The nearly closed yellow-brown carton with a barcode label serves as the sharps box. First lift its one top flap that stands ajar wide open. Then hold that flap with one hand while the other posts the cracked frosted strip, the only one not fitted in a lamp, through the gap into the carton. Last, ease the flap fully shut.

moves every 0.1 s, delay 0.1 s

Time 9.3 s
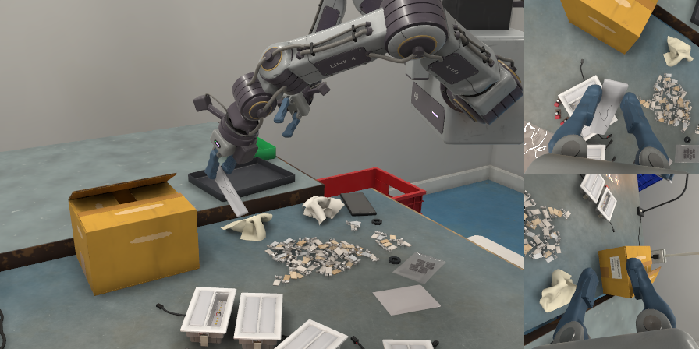C521 R511597572458550425456416468034e551513614 L477592494463584541574500567023e553523455

R482518452478515503500 L488490496
R483518452478515503500e470561495 L494495498
R483518452478514503500e473565489
R483518452478514504500
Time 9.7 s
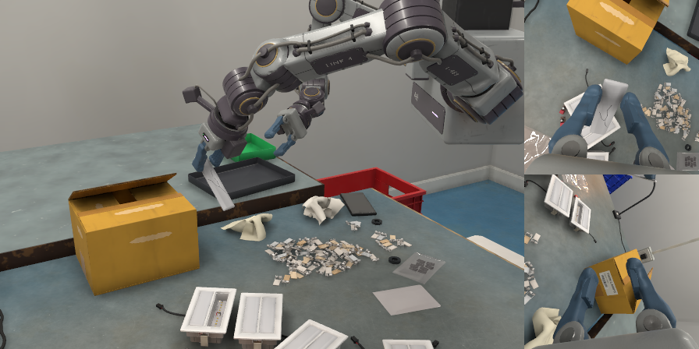C521 R505602557445531422457410495034e541529615 L473589493460581543573500568023e552523455

R483518452478514504500e483575488 L500500500
R484517456479514503500e489573488
R486515462481513503500e495568486
R488512470485510502500
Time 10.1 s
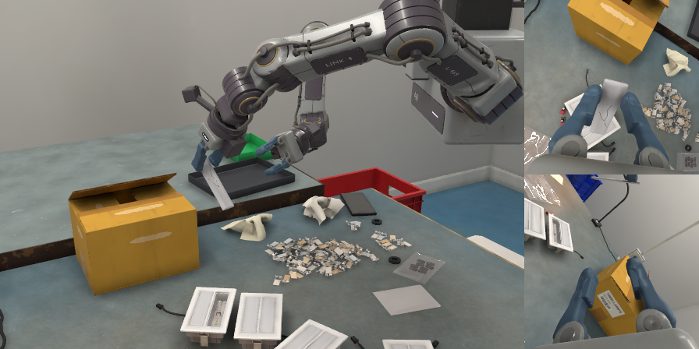C521 R500607542434511426462410521034e535550611 L473589493460581543573500568023e552523455

R491509477489508502500
R495507485493505501500
R497504492
hold
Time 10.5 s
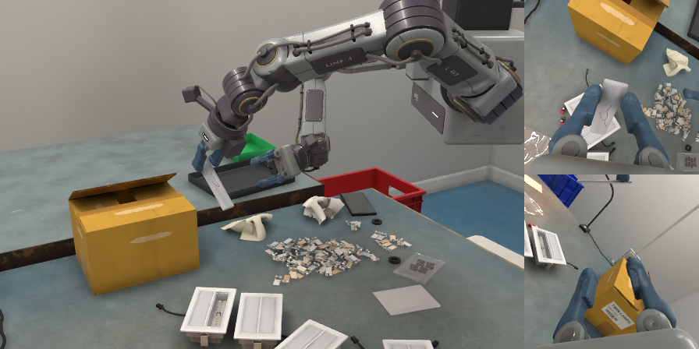C521 R497610535428501431466413535034e535563606 L473589493460581543573500568023e552524455

R500501499499501500500
hold
hold
hold
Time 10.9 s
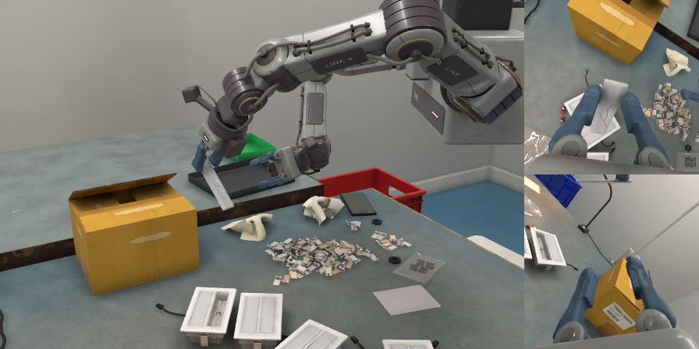C521 R497610535427500432466413536034e535565605 L473589493460581543573500568023e552524455

B504500496
B516501483
B532501465
B546500449
